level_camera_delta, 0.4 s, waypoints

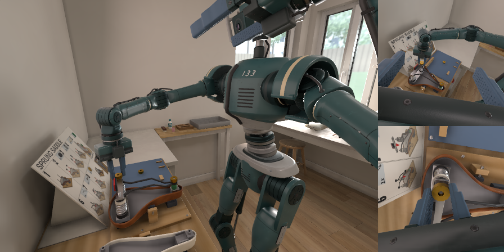R -260 333 559, 1 100 -1, 72 0 69, 27. L 59 -69 357, -67 32 67, 71 3 70, 110. Base. Camera 480, -1 28 96, 100 2 0

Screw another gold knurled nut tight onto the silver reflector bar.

R500501501502611498488 L500500500 B500500500
